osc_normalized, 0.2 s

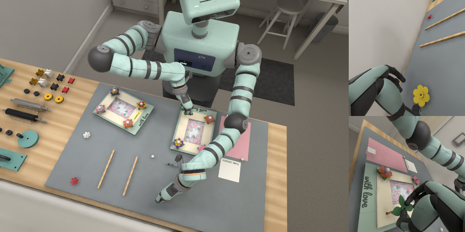R 337 23 77, 0 0 -100, 73 69 0, 5, tips 14 25 91, 15 48 93, 6 37 55. L 709 36 53, 0 1 -100, -79 61 1, 37, tips 13 -6 95, 13 -73 95, 5 -37 62. Base. Camera 814 55 911, -46 -8 -88, -25 97 4

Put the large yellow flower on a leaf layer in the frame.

[-0.037, 0.031, -0.106, 0.000, -0.006, 0.036, 1.00, 0.000, 0.000, 0.000, 0.000, 0.000, 0.000, 0.000, 0.000, 0.000, 0.000, 0.006, -0.115, -0.010, -0.002, 0.013, 0.09, 0.000, 0.000, 0.000, 0.000, 0.000, 0.000, 0.000, 0.000, 0.000, 0.000, 0.000, 0.000]
